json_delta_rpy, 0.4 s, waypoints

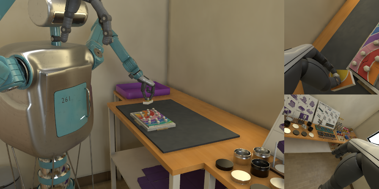R 467 -322 474, 0 0 -100, 100 0 0, 96, tips 15 -12 123, 21 106 124, 4 106 125. L 265 518 95, 0 0 -100, -86 -51 0, 3, tips 15 -33 124, 16 -57 125, 7 -45 63. Base. Camera 810 -779 496, -40 88 -26, 91 41 0

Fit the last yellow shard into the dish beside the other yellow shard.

{"right": {"position": {"x": -0.1, "y": 0.0, "z": 0.1}}, "left": {"position": {"x": 1.8, "y": -67.9, "z": -1.2}, "rotation": {"roll": -0.1, "pitch": 0.0, "yaw": -39.9}, "grip": 0.00, "thumb": {"thumb_x": 0.7, "thumb_y": -7.0, "thumb_z": -2.0}, "index": {"index_x": 1.1, "index_y": 7.5, "index_z": -3.0}, "middle": {"middle_x": 0.0, "middle_y": -0.4, "middle_z": -0.2}}}
